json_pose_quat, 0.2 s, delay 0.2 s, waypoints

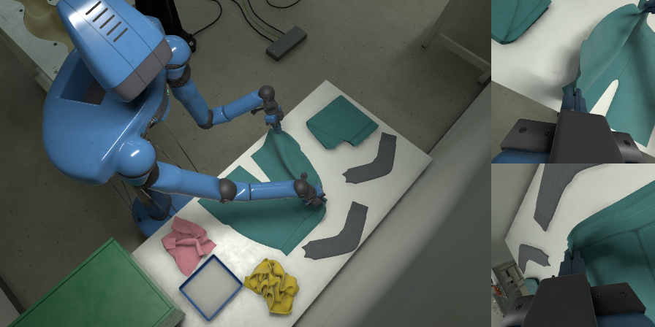R 768 -7 905, 55 18 -82, -66 -50 -55, 5. L 515 281 972, 37 -25 -90, -23 -96 17, 4. Base. Camera 484 -662 2513, -5 43 -90, 98 19 3
{"right": {"position": [0.768, -0.007, 0.905], "rotation": [0.219, -0.841, 0.448, -0.208], "gripper": 0.005}, "left": {"position": [0.515, 0.281, 0.972], "rotation": [0.107, 0.969, -0.095, 0.202], "gripper": 0.004}, "base": [0.000, 0.000, 0.000]}

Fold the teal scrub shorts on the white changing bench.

{"right": {"position": [0.760, -0.018, 0.915], "rotation": [0.219, -0.839, 0.451, -0.211], "gripper": 0.004}, "left": {"position": [0.499, 0.258, 0.992], "rotation": [0.117, 0.957, -0.127, 0.232], "gripper": 0.003}}
